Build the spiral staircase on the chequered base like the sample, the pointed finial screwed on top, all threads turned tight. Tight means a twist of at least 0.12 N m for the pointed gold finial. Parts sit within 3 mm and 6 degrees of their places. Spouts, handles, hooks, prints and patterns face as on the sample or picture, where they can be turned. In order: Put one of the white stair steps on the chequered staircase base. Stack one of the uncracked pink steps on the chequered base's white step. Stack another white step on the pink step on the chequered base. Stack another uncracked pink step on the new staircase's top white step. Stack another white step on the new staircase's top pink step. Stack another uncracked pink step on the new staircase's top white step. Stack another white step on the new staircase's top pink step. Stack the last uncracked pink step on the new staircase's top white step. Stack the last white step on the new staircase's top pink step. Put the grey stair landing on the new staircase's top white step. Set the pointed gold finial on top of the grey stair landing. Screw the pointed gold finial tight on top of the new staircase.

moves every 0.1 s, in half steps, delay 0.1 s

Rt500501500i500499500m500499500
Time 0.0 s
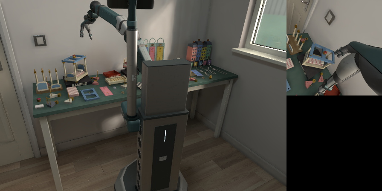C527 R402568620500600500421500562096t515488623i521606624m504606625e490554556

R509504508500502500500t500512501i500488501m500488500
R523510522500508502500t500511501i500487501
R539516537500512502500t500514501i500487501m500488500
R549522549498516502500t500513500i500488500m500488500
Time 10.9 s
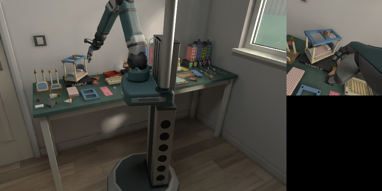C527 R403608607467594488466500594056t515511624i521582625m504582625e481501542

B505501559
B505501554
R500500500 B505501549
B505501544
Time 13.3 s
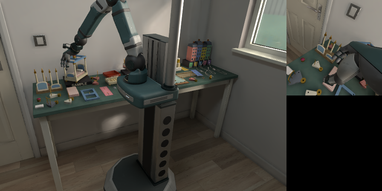C527 R377608564473594478437500578056t515511624i521582625m504582625e471501527

hold
hold
hold
hold
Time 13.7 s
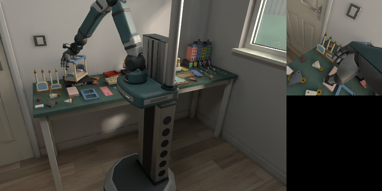C527 R377608564473594478437500578056t515511624i521582625m504582625e471501527

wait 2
R492512505
R480526510
R470538517
R465546520
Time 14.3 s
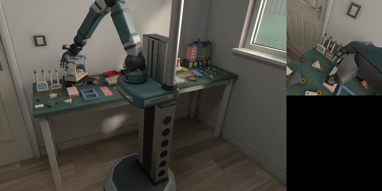C527 R375611565473594478437500578056t515511624i521582625m504582625e468502528

R459554524
R455560527
R455560527500502500500
R459556524
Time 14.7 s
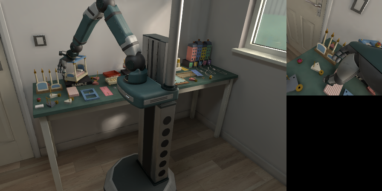C527 R366622570473594478437500578056t515511624i521582625m504582625e455510535

R465548523
R470540520
R478530514
R485522510
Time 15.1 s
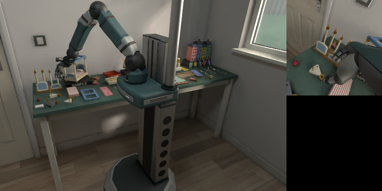C527 R358633575473594478438501578056t515511624i521582625m504582625e445519540

hold
R497502502
hold
hold
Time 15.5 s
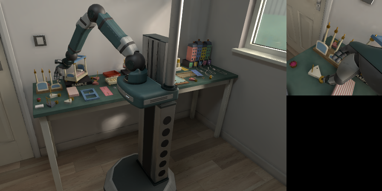C527 R355636576473594478438500578056t515511624i521582625m504582625e442522541

R500514500
R499530498
R497544495
R498550494
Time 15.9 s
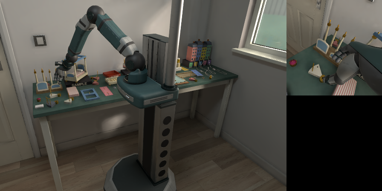C527 R355641576473594478438500578056t515511624i521582625m504582625e441524542

R498556494501498502500
R497560495
R497558495
R498550497
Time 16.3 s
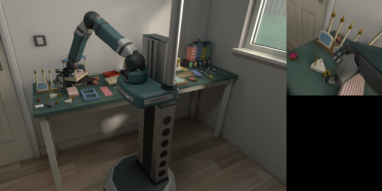C527 R355653575473594478437500578056t515511624i521582625m504582625e435531544

R499540498
R500534500
R500526500
R502518499
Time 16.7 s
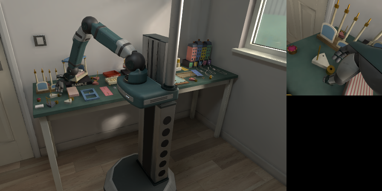C527 R354662574472594478437500578056t515511624i521582625m504582625e431538546

R500508500
hold
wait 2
R501502502
R502506503
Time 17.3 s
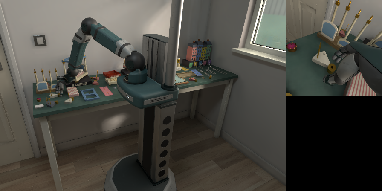C527 R354664574472593478437500578056t515511624i521582625m504582625e430540546

hold
hold
hold
Rt501506500i500495500m500495500
hold
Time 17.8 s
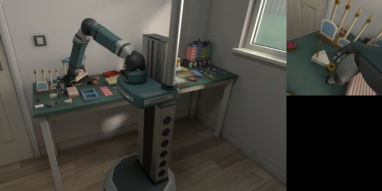C527 R355665575472594478437500578056t515511624i521582625m504582625e430541547

Ri500495500
Rt500504500i500495500m500496500
Rt500504500i500495500m500496500
Rt500504500i500495500m500496500
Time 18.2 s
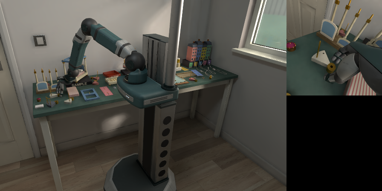C527 R355665575472594478437500578045t515517624i521576625m504577625e430541547

Rt500504500i500495500m500496500
Rt500504500i500495500m500496500
Rt500504500i500495500m500496500
Rt500504500i500495500m500496500
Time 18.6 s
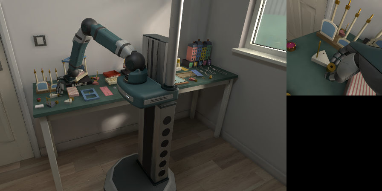C527 R355665575472594478437500578034t516521625i521570625m504572625e430541547

Rt500505500i500495500m500496500
Rt499505500i500495500m500496500
Rt499505500i500495500m500496500
Rt499500500i500499500m500496501
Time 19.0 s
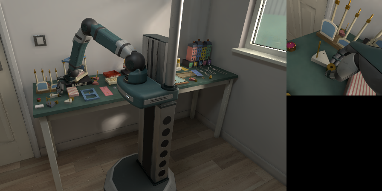C527 R355665575472594478437500578024t516526625i521564625m504567625e430541547

Rm500496501
Ri500501499m500495500
Rm500494500
Rt501507499i500496499m500498499
